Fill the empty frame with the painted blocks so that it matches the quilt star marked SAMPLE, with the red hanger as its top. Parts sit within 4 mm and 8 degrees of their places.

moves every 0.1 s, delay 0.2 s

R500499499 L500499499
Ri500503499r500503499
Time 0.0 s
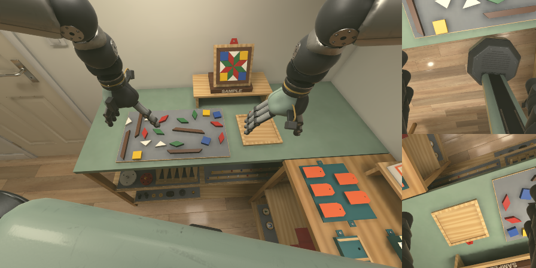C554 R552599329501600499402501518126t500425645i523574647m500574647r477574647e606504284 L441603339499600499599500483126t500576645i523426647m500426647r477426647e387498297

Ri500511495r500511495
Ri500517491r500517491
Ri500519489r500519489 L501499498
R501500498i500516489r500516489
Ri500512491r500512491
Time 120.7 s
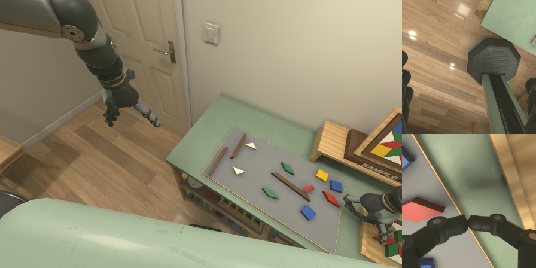C554 R642670281500600500558500418001t500489629i523602629m500508631r477602629e642554222 L441602339499600499599501483126t500576645i523426647m500426647r477426647e387498298

R478496516500507500500t500488500m500511500
R473498521500508500500t500492500
R471500523500508500500
R470501523500507500500t500498500
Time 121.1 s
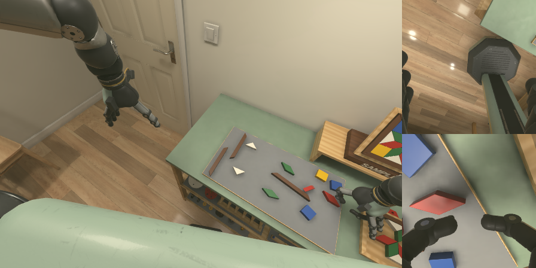C554 R635668287500600500551500414027t500477629i523602629m500521631r477602629e642555225 L441602339499600499599501483126t500576645i523426647m500426647r477426647e387498298

R470501523500507500500
R470500523500508500500
R472500522500508500500
R475500519500507500500
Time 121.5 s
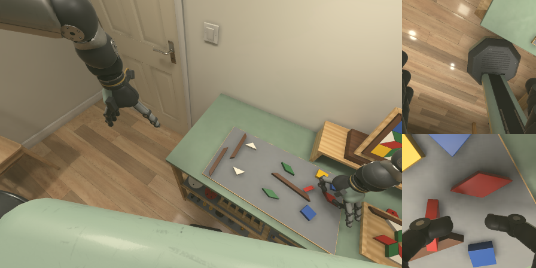C554 R622669298500600500541500409032t500474629i523602629m500524631r477602629e641559236 L441602339499600499599501483126t500576645i523426647m500426647r477426647e387498298

R481500514500506500500
R488500509500504500500
R493503504500502500500
R496509501
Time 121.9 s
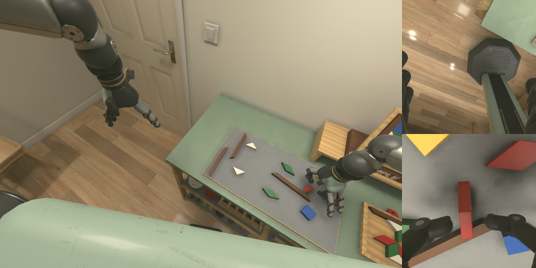C554 R613669305500600500531500405032t500474629i523602629m500524631r477602629e640562246 L441602339499600499599500483126t500576645i523426647m500426647r477426647e387498297

R499513501
R499512502e498503507
R498507503501500500500e498500508
R498502504e498501507
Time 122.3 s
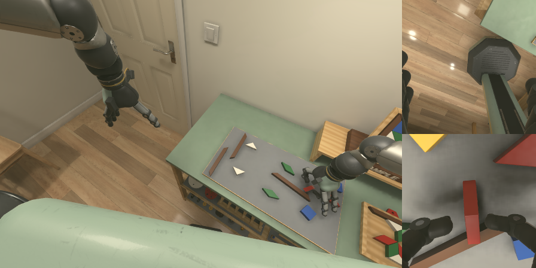C554 R612674307500600499530499405032t500474629i523602629m500524631r477602629e639564249 L441602339499600499599500483126t500576645i523426647m500426647r477426647e387498298

R498498504
R498496505
R497496506
R497496507
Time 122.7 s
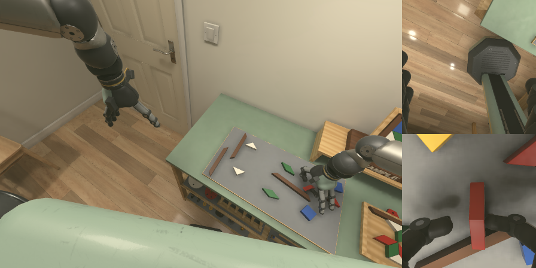C554 R611675309500600500530500405032t500474629i523602629m500524631r477602629e638564251 L441602339499600499599500483126t500576645i523426647m500426647r477426647e387498297

R497496506
R498496505
R499494501
R500491496
